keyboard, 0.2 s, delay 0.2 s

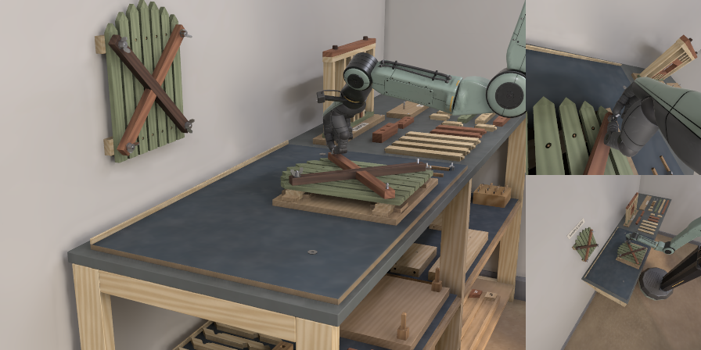R 178 504 1819, 0 100 1, -23 -1 97, 6, tips 21 38 129, 24 74 131, 8 52 90, -14 49 80. Base. Camera 580, -1 29 96, 100 2 0

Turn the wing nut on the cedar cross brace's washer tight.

> s1 e14 x6 thumb 1 1 0
